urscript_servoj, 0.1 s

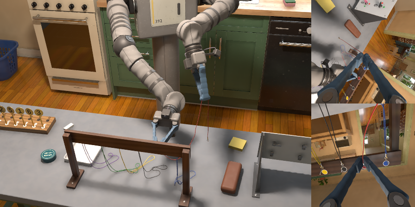R joints 85 7 -123 46 30 -75 -39, 889 -209 1013, 90 -42 -4, 42 91 0, 1. L joints 105 -1 -104 50 97 -78 -6, 802 -13 1127, 67 5 -74, 74 6 67, 0. Camera 1907 -356 1965, -79 12 -60, 18 98 -5
servoj([1.4787, 0.1163, -2.1397, 0.8089, 0.5160, -1.3079, -0.6885]) # right
rq_move(253) # right
servoj([1.8409, -0.0162, -1.8202, 0.8715, 1.6930, -1.3573, -0.1079]) # left
rq_move(255) # left

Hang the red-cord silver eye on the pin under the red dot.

servoj([1.4656, 0.1018, -2.1465, 0.7636, 0.5049, -1.2734, -0.6967]) # right
rq_move(255) # right
